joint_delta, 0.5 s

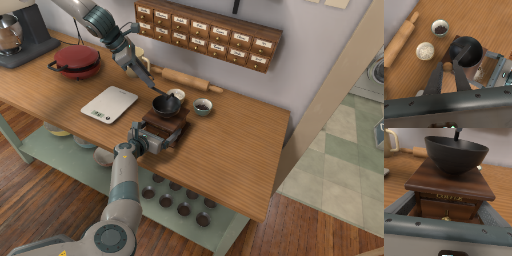R joints 66 -3 -104 73 -15 -37 -84, 705 298 919, 68 66 -31, 70 -72 0, 124. L joints -47 125 32 112 -102 38 51, 672 380 1091, 53 -9 -84, -15 -99 1, 26. Torso joints 782. Camera 536 -337 1606, 29 62 -72, 94 -34 8

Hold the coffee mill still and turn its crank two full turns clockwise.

R502500499501505499499490 L392616563283664465356497 T498
